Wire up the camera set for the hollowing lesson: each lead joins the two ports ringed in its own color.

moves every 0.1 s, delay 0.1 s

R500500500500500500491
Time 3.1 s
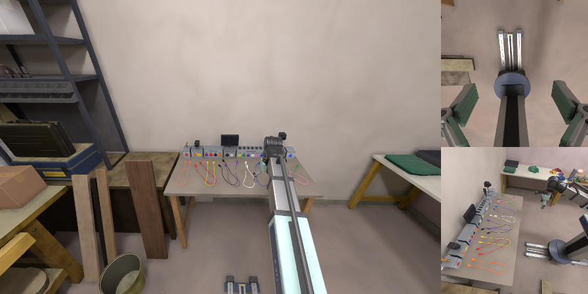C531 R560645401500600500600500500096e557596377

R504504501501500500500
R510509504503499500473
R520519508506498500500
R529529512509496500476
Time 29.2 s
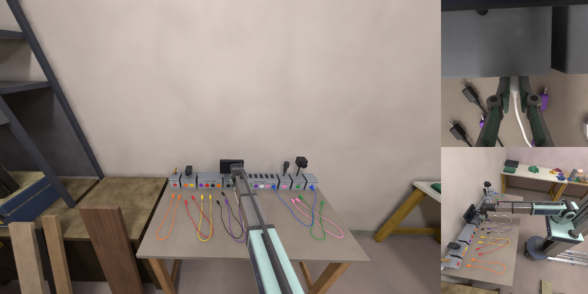C531 R524703449500595531600500500013e527647407

R500500514
R500500514504500500500
R500500515
R500500515505500500500
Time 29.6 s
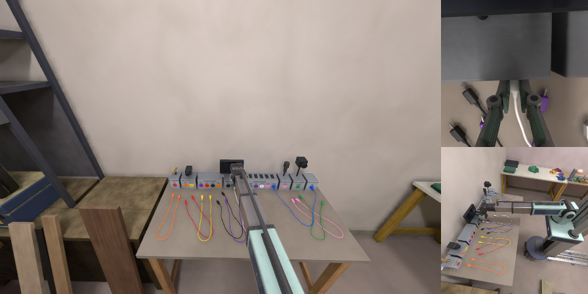C531 R524703450500595531600500500013e527647408

hold
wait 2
R500500506503500500500
R500500499501500500500
R500500498
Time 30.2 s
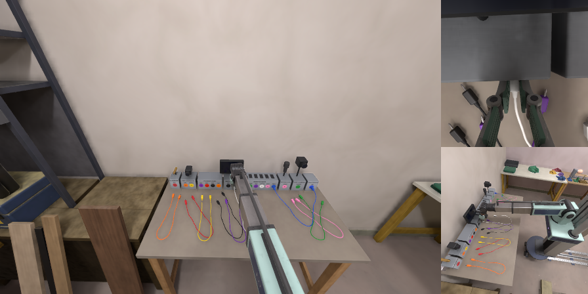C531 R524703449500595532600500500013e527647407

hold
hold
R500499499500500500517
R500499500
hold
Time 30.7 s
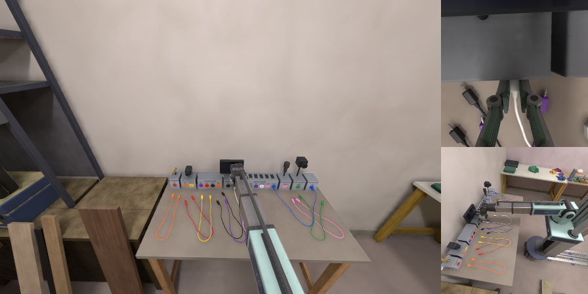C531 R524703449500595532600500500013e527647406

hold
hold
hold
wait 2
R500492498
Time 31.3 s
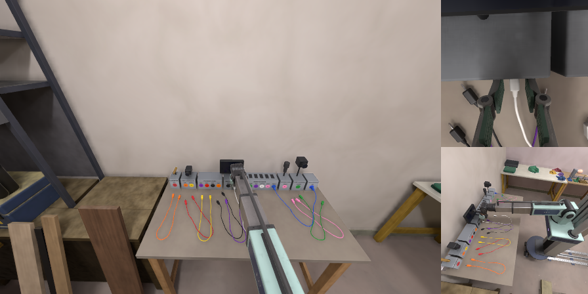C531 R524703449500595532600500500030e527647406

R502483495
R510476485
R521477475500499500500
R533486465
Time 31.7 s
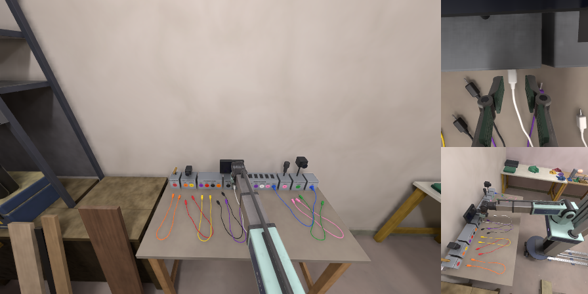C531 R526697446500595532600500500030e528643404

R541495460500499500500
R545503458
R547505458500499500500
R546505459
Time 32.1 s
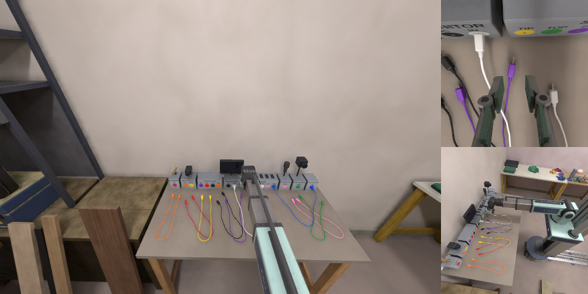C531 R540695433499595532600500501030e540640391

R543504460500499500500
R536503467500499499500
R526502475
R515501486
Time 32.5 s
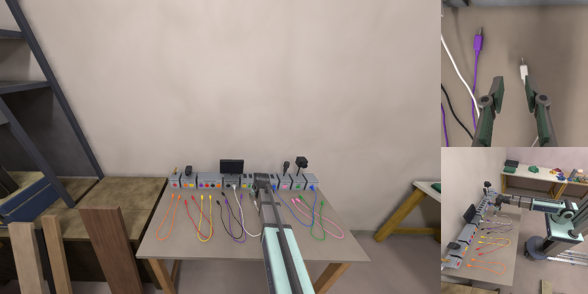C531 R556697419499594533600500503030e555642376

hold
hold
hold
R501502504500497500500
R502505508500495500500
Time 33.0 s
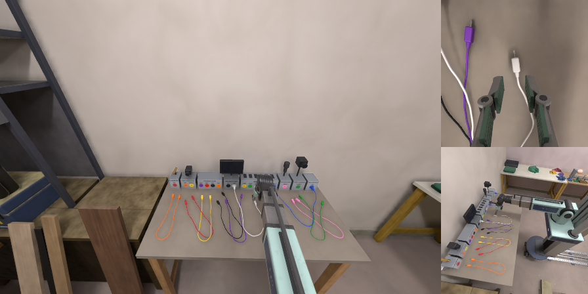C531 R558697418499595533600500503030e556642374

R503513512500493500500
R503522512500492500500
R502528509
R501530505500497500500
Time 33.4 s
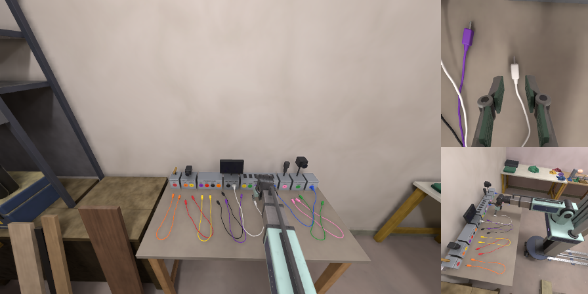C531 R558701421497595532600500510030e558645378

R500526501
R500520500
R500512499
hold
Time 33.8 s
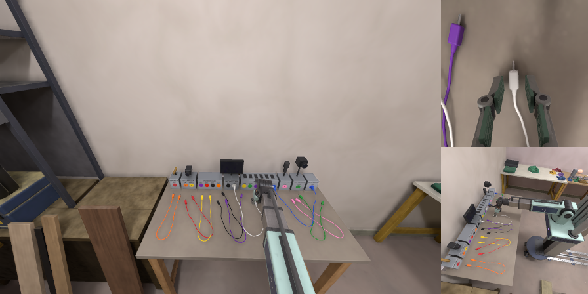C531 R559711422496595532599500513030e559654379

hold
R500500500500500500470
hold
hold
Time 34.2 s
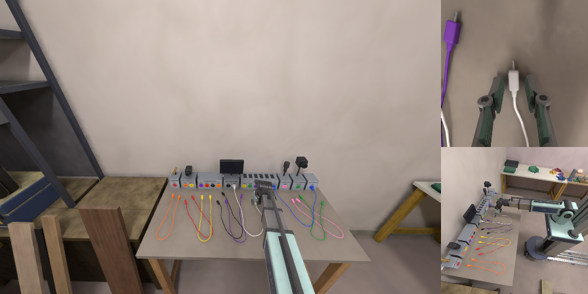C531 R559711422496595532599500513030e559654379

hold
hold
hold
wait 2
R500490501
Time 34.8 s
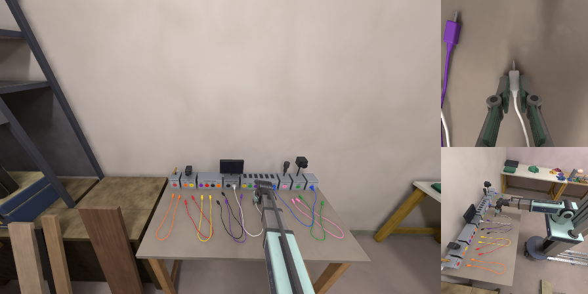C531 R559711422496595532599500513013e559654379

R503480503
R514475515500503500500
R528479528500506500500
R539488541500509500500
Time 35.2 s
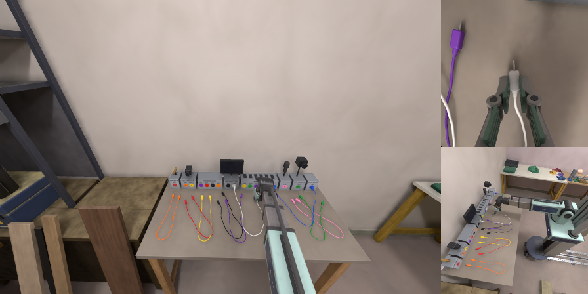C531 R561705425496595532599500511013e560650380

R542495545499509500500
R532499540499507500500
R520500533500504500500
R508500520
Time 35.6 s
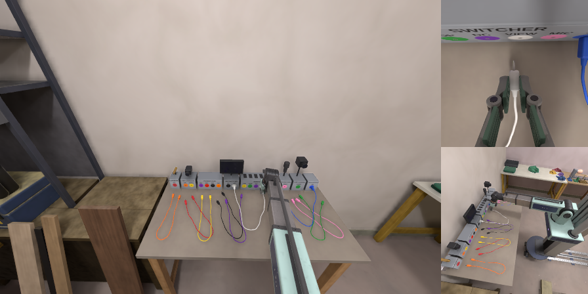C531 R573703439499595531600500501013e569647395

hold
hold
R500500500
hold
R500500501
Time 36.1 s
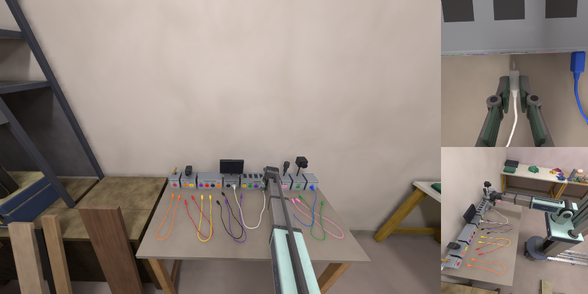C531 R575703443500595532600500501013e571647400

R500500503
R500499506
R500499509
R500500510
R500500511
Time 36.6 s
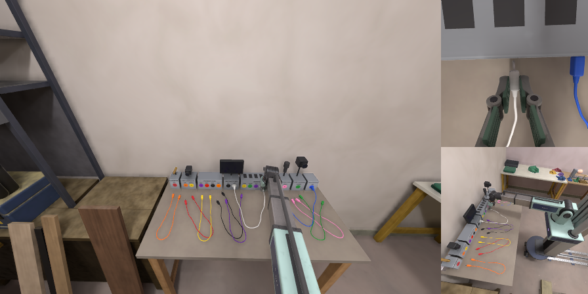C531 R575703445500595532600500501013e571647403

R500500512501501500500
R500500513
R500500514502500500500
R500500516503500500500
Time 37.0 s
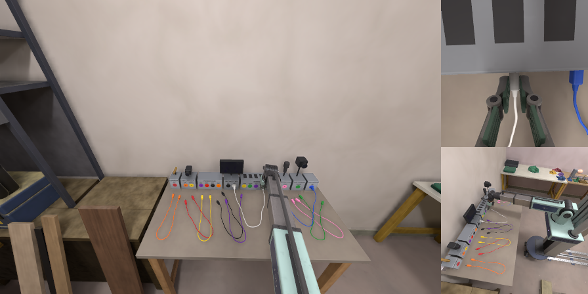C531 R575703448500595532600500500013e571647406

R500500518
R500500516
hold
hold
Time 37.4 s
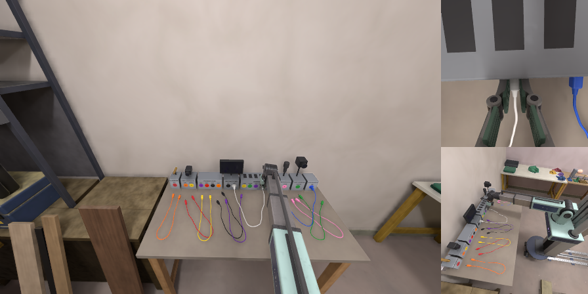C531 R575703450500595531600500500013e571647408

R500500506503500500500
R500500499501500500500
R500500498
R500500498
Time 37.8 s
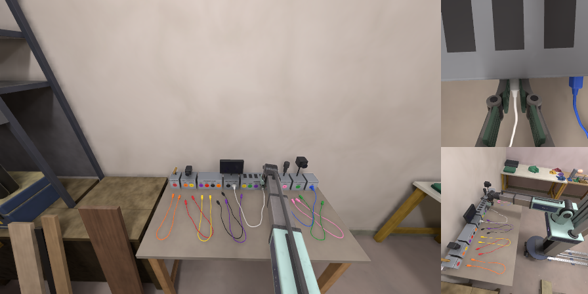C531 R575703449500595532600500500013e571647406

hold
hold
R500500499500500500517
R500500500
hold
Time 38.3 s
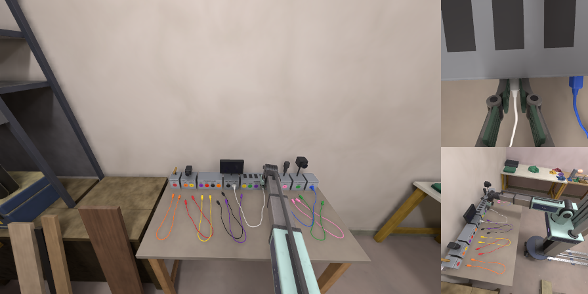C531 R575703449500595532600500500015e571647406

hold
hold
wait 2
R500490498
R502481496500499500500
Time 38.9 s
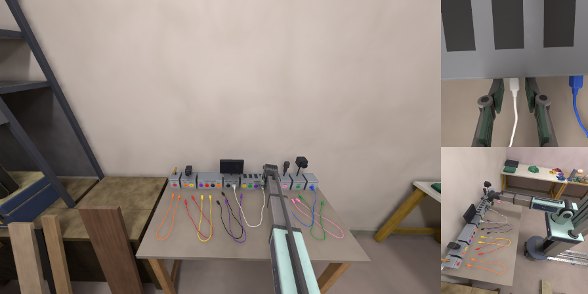C531 R575703449500595532600500500030e571647406

R514475492500498500500
R530478488500496500500
R546486487500494500500
R557494487500492500500
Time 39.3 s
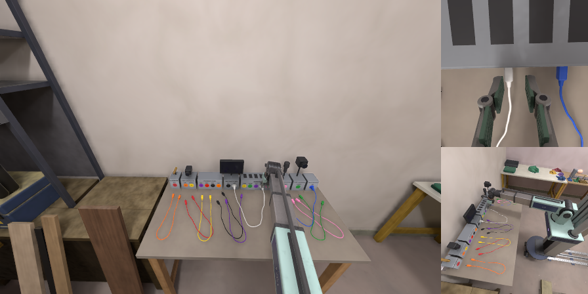C531 R579696446499595532600500502030e575641404

R561501487500492500500
R563503488500492500500
R562503487500492500500
R562503487500492500500
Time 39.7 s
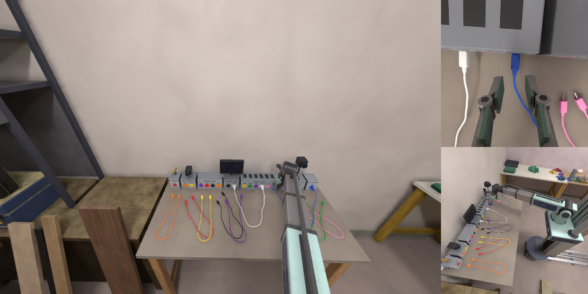C531 R602695442496595532599500513030e599640400

R562503487500492500500
R563503487500492499500
R562503488500492499500
R559503488500492500500
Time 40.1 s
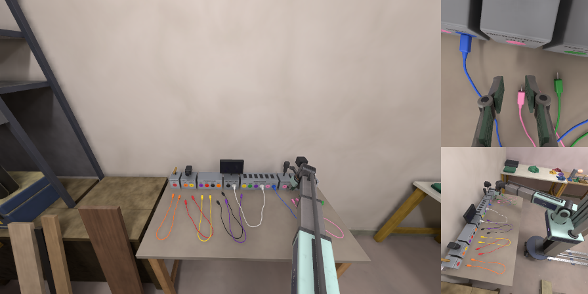C531 R621696438493595532598500521030e615641398

R549502490500494500500
R537501493500495500500
R520501496
R509500498
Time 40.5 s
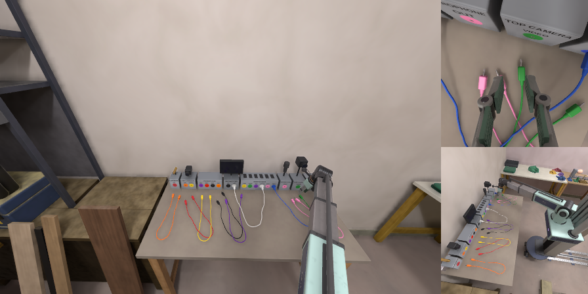C531 R639697435490595531596500529030e632642396

hold
R500500500
hold
R500502501
R499508502
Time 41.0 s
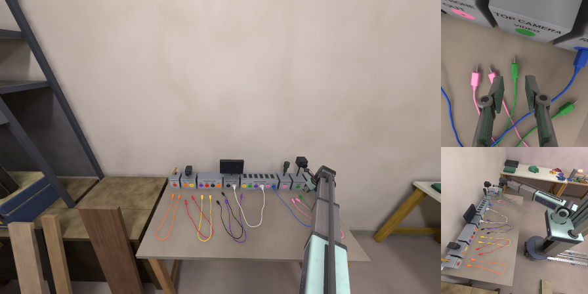C531 R642697435490595531595500530030e635642396

R499517504
R498527505
R498533506
R499532504
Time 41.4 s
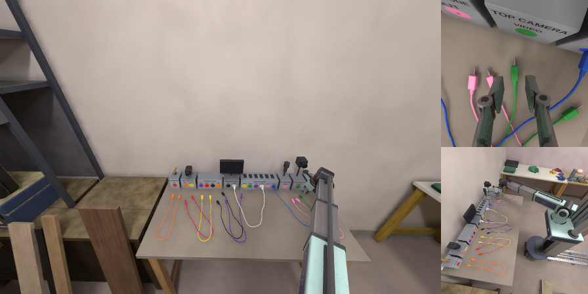C531 R641702436490595531595500530030e634646397

R500524502
R500514500
hold
hold
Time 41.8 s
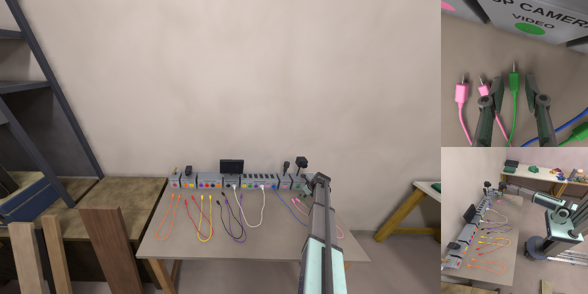C531 R641711437490595531595500530030e634654398

R500500500500500500470
hold
hold
hold
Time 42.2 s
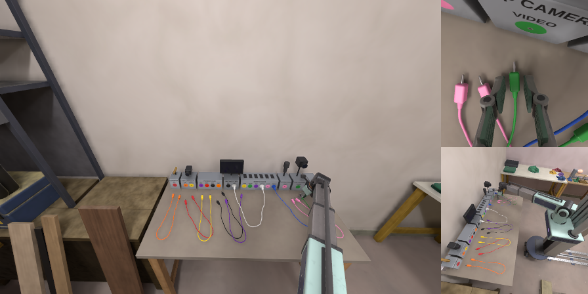C531 R641711437490595531595500530017e634655398

hold
hold
R500491500
R499480500
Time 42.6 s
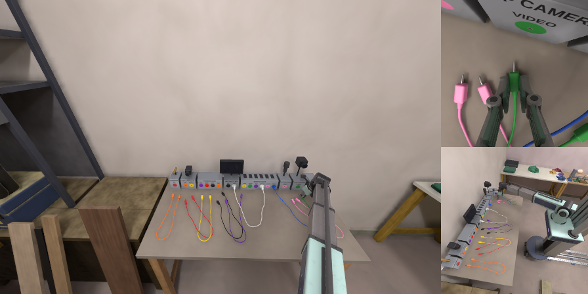C531 R641711437490595531595500530013e634655398

R494464500500501500500
R486457500500502500500
R468466501500504500500
R452481502500505500500
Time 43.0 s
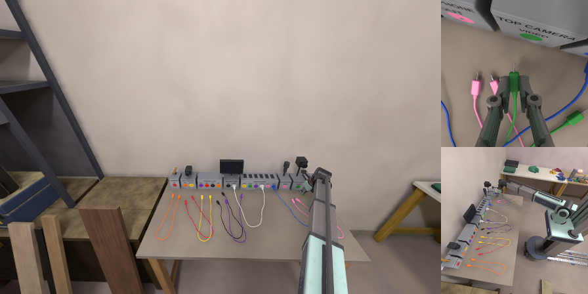C531 R638699437491595531596500529013e632646397

R440494503500506500500
R437499503500506500500
R436500503500506500500
R436500503500506500500
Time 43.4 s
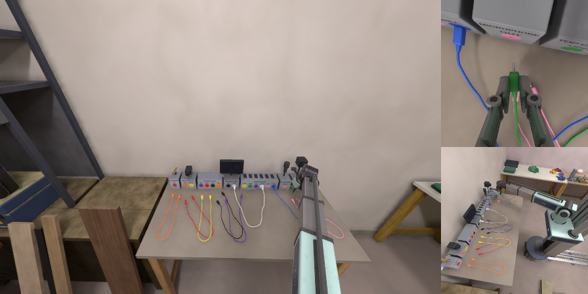C531 R615697437493595532598500521013e609642396

R436500503500506500500
R436500502501506501500
R436500502501506501500
R436500503500506501500
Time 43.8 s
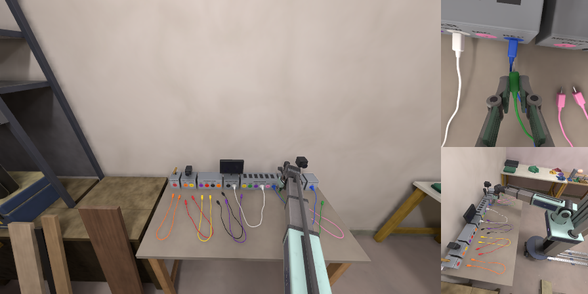C531 R596697438495595532599500515013e594642396

R436500503500506500500
R436500503500506500500
R436500502500506500500
R438501503500506500500
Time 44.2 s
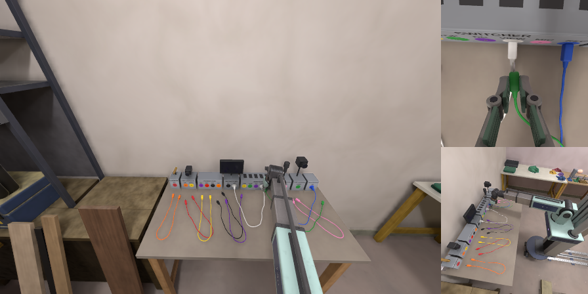C531 R573697438498595533600500507013e573642395

R445507506500505500500
R456513509500504501500
R473517513500503501500
R487517515
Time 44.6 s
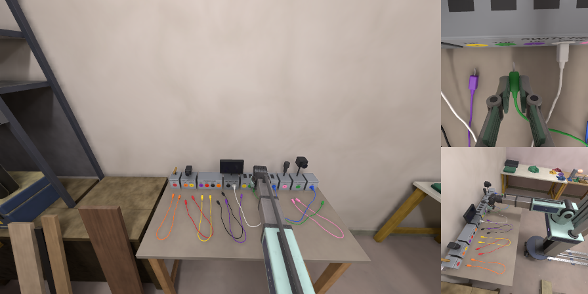C531 R555699440500595533600500501013e555643396

R497512512
hold
hold
hold
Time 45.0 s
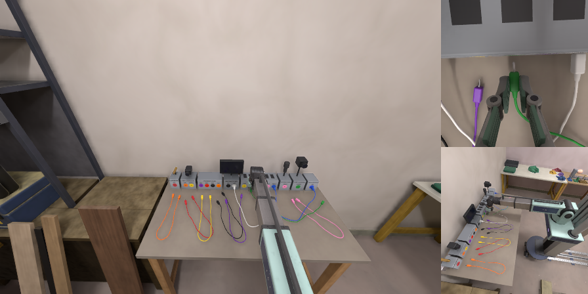C531 R553703444500595533600500500013e552647400

hold
hold
hold
R501499503
R501499506
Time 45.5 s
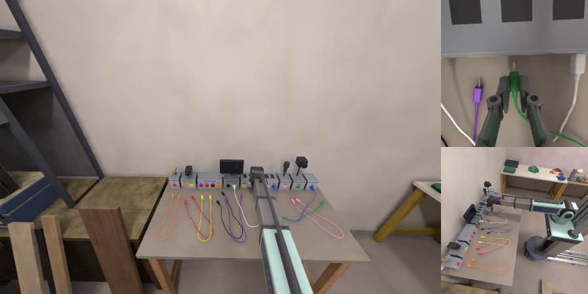C531 R553703444500595533600500500013e552647400

R501499508
R500500509
R500500510501500500500
R500500511
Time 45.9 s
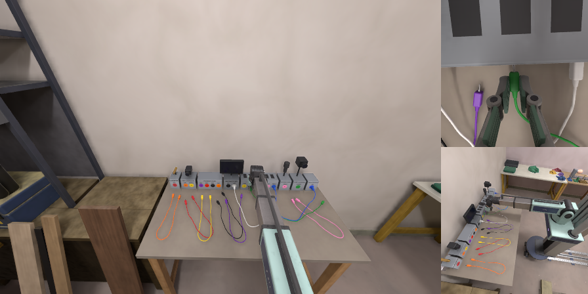C531 R553703446500595532600500500013e552647403

R500500513502500500500
R500500515
R500499516503500500500
R501499518
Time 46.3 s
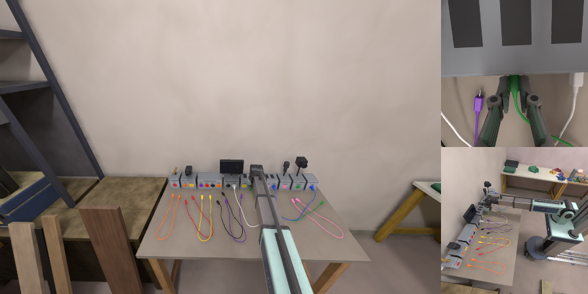C531 R553703449500595532600500500013e552647406

R501500518
hold
hold
R500500506503500500500
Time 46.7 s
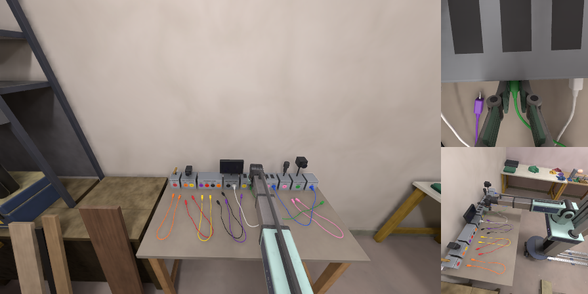C531 R553703450500595532600500500013e553647408

R500500499501500500500
R500500498
hold
hold
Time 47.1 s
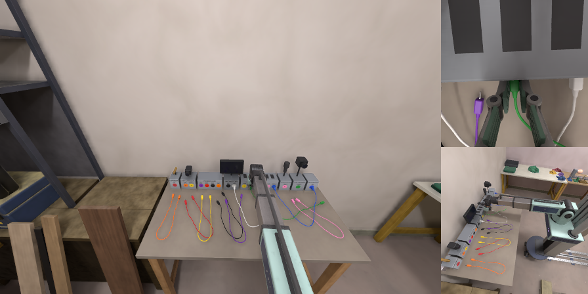C531 R553703449500595533600500500013e552647406

R500499499500500500517
R500499500
hold
hold
R500500500
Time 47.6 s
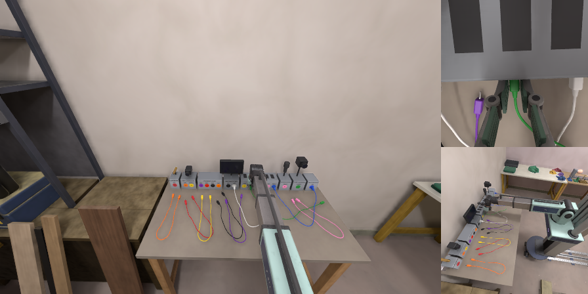C531 R553703449500594533600500500024e552647406

hold
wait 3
R500492498
R498484495
R488478487500503500500
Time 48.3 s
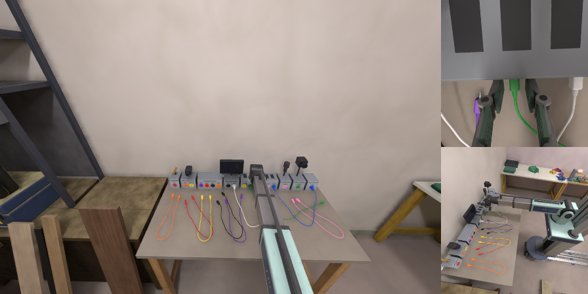C531 R553703449500595533600500500030e552647405

R476480478500507500500
R464489471500511500500
R459497469500512500500
R463503474500511500500
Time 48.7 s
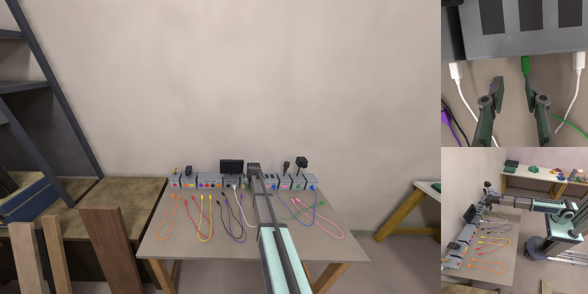C531 R547696443502595533600500493030e546641399

R472504480500508500500
R485502489500505500500
R493501495
hold
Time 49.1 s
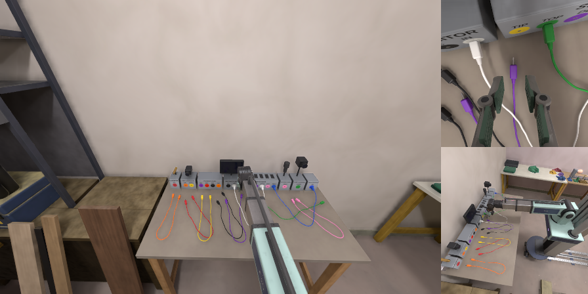C531 R536697435506594532598500482030e535642391

hold
hold
R501508502
R501517505
R501528506500501500500
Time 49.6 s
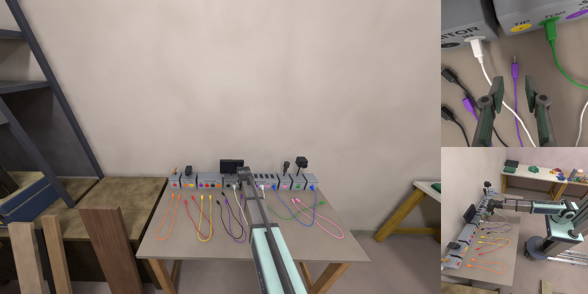C531 R536697434506594532598500482030e534642391

R501534505
R500532503
R500525501
R500514501
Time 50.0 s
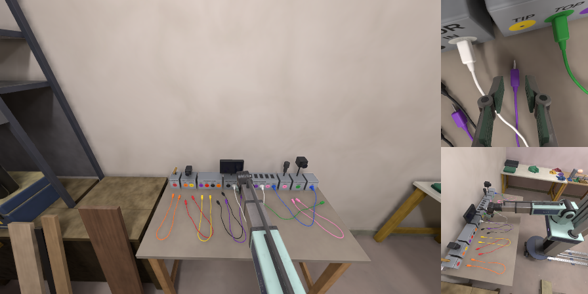C531 R536709436506594532598500481030e534653393

hold
hold
R500500500499500500470
hold
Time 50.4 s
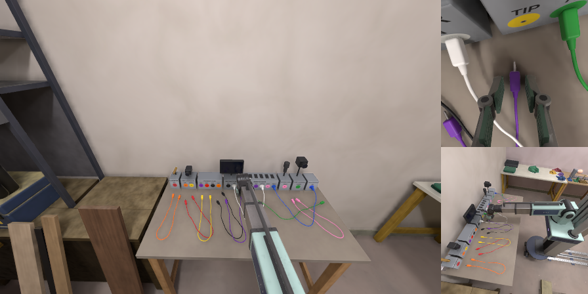C531 R536711436506594532598500481030e534654393

hold
hold
hold
hold
